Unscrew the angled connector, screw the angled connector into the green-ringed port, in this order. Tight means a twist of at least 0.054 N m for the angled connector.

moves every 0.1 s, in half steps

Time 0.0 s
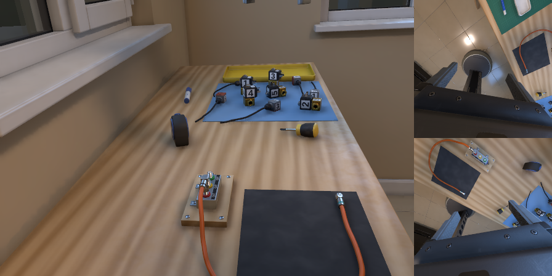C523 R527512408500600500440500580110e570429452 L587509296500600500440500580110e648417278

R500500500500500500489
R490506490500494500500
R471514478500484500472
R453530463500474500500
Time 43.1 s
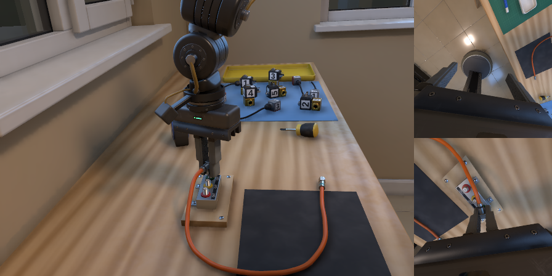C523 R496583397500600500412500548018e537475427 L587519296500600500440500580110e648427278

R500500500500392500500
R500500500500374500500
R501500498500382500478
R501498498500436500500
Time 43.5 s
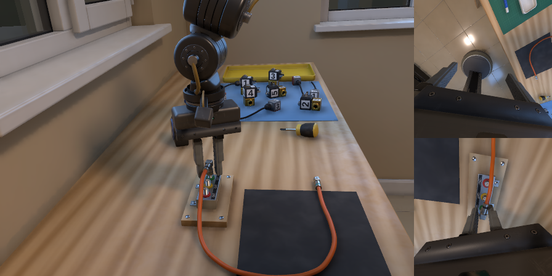C523 R496583397500600500404500471022e537471423 L586520296500600500440500580110e648427278

R500498500500504500500
R502498501500568500500
R500500500500608500500
R500500500500626500500
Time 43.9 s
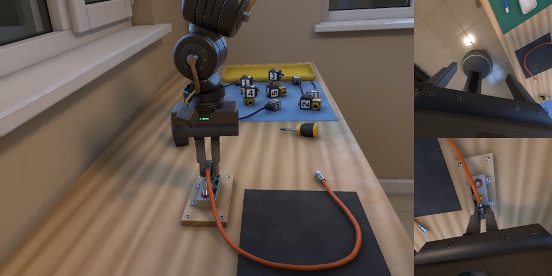C523 R496583397500600500402500519012e537473424 L586520296500600500440500580110e648427278

R500500500500620500509
R500500500500564500500
R500500500500496500500
R502500501500432500500
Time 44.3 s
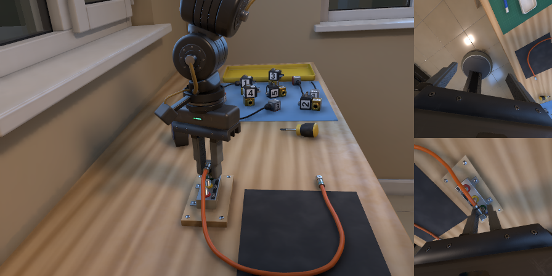C523 R496583397500600500415500552021e537475427 L586519296500600500440500580110e648427278

R503498499500392500500
R501498498500374500500
R501498498500382500479
R500500500500438500500
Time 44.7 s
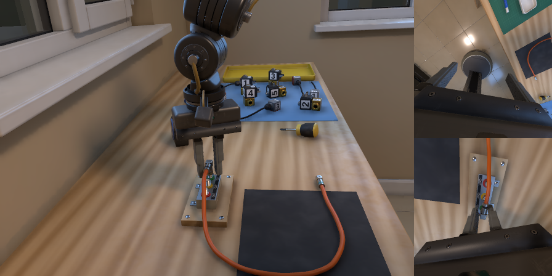C523 R496583397500600500402500478021e537471423 L587519296500600500440500580110e648427278

R500500500500504500500
R500500500500568500500
R500500500500606500500
R500500500500626500500
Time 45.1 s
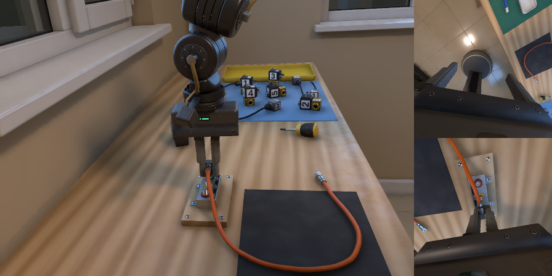C523 R496583397500600500402500519012e537473424 L586520296500600500440500580110e648427278

R500500500500620500509
R500500500499564502500
R500500500499496502500
R502500501500432500500
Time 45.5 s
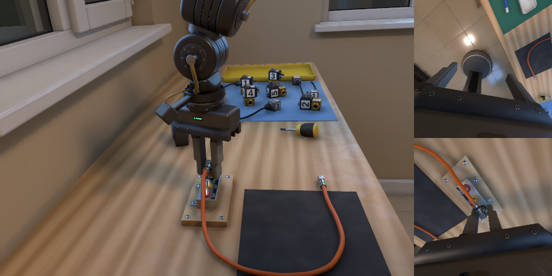C523 R496583397500600500412500547021e537475427 L586519296500600500440500580110e648427278

R503498499500394500500
R501498498500374500500
R501498498500382500479
R500500500500438500500
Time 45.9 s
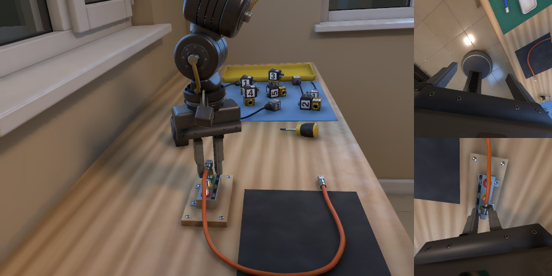C523 R496583397500600500404500471021e537472423 L587520296500600500440500580110e648427278

R500500500500504500500
R502500501500568500500
R500500500500608500500
R500500500500626500500
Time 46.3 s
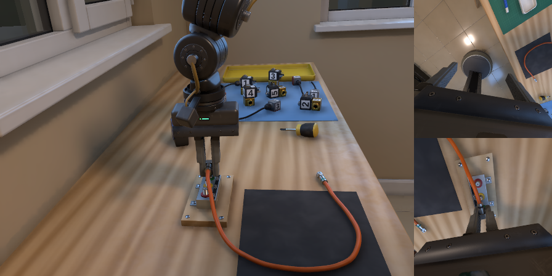C523 R496583397500600500402500520012e537473425 L586520296500600500440500580110e648427278

R500500500500620500509
R500498500500562500500
R500498500500496500500
R500500500500432500500
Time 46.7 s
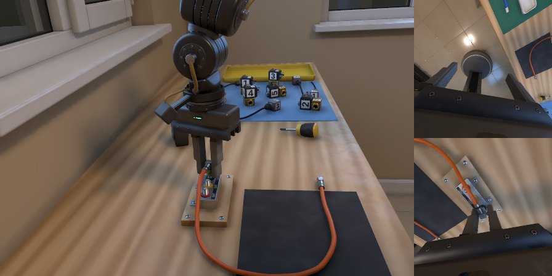C523 R496583397500600500412500547021e537475427 L586519296500600500440500580110e648427278

R503500499500394500500
R501498498500376500500
R501498498500380500479
R500500500500436500500
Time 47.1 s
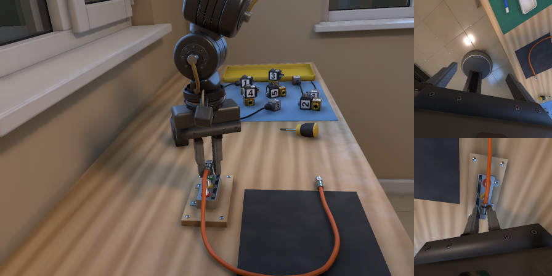C523 R496583397500600500404500471013e537472423 L587519296500600500440500580110e648427278

R502500501500504500500
R500500500500568500500
R502500501500608500500
R500500500500626500500
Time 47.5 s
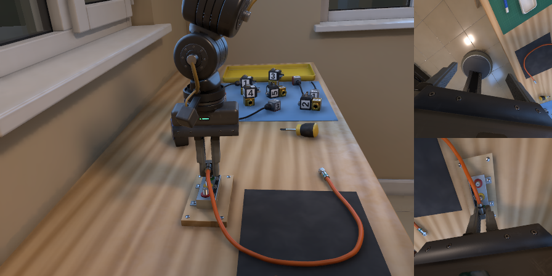C523 R496583397500600500402500520012e537473425 L586520296500600500440500580110e648427278

R502500501500620500510
R502500501500564500509
R502500501500496500500
R501498498500432500500
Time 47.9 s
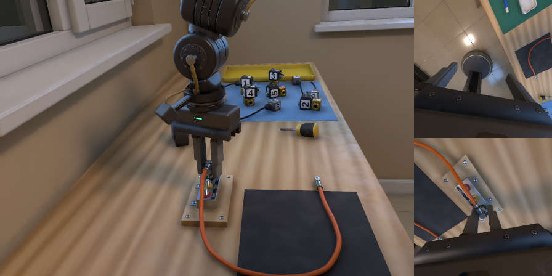C523 R496583397500600500415500552021e537476427 L586519296500600500440500580110e648427278

R501498498500392500500
R499498497500374500500
R500500500500382500479
R500500500500436500500
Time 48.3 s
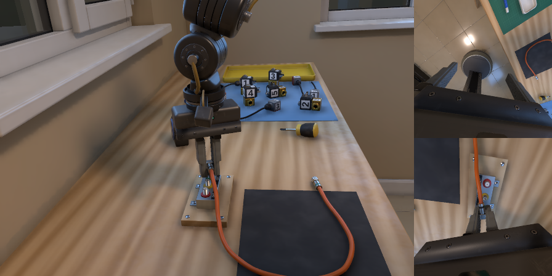C523 R496583397500600500404500471012e537472423 L587520296500600500440500580110e648427278

R502500501500504500500
R502500501500568500500
R502500501500606500500
R502500501500626500500
